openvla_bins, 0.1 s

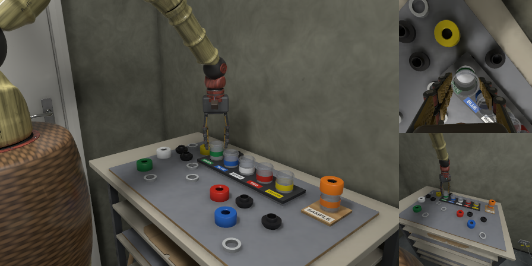R 63 37 1221, 4 95 31, 100 -2 -5, 55. Base. Camera 1360, -3 -95 -31

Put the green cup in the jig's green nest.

128 130 129 127 128 128 140 128 128 128
